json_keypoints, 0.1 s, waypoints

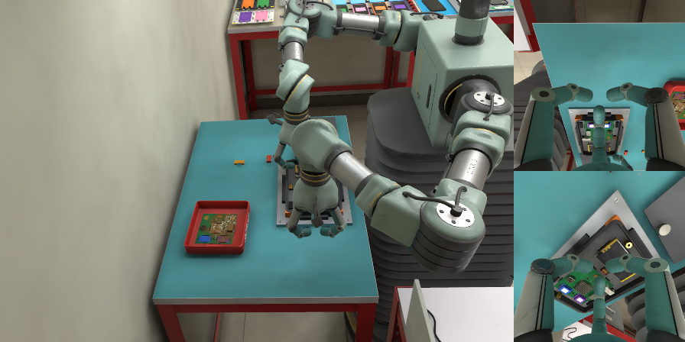R 422 68 56, 0 0 -100, -95 -32 0, 22, tips 0 -19 132, 17 9 132, -17 10 133. L 386 345 94, 0 0 -100, 86 51 0, 22, tips 0 20 132, 16 -10 133, -16 -10 133. Base. Camera 403 1055 825, 10 -78 -62, -99 -6 -9
{"right": {"points": [422.2, 68.5, 176.4, 441.8, 75.0, 56.3, 401.7, 61.4, 56.5], "thumb": [0.0, -18.8, 132.3], "index": [16.9, 9.3, 132.2], "middle": [-16.8, 9.6, 132.6]}, "left": {"points": [385.1, 345.5, 213.9, 403.9, 356.1, 93.9, 367.3, 334.5, 93.8], "thumb": [0.0, 19.9, 132.5], "index": [16.3, -9.7, 132.7], "middle": [-16.2, -9.7, 132.6]}, "base": [0.0, 0.0, 0.000]}

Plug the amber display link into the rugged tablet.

{"right": {"points": [488.4, 28.7, 175.0, 505.9, 41.8, 55.1, 471.5, 16.0, 55.0], "index": [17.3, 9.4, 132.1], "middle": [-16.9, 9.8, 132.6]}, "left": {"points": [384.7, 345.2, 214.4, 404.2, 356.2, 94.5, 366.4, 334.1, 94.3], "thumb": [0.0, 19.4, 131.7], "index": [16.6, -9.6, 132.9], "middle": [-16.7, -9.9, 132.3]}, "base": [-0.2, -0.4, 0.000]}
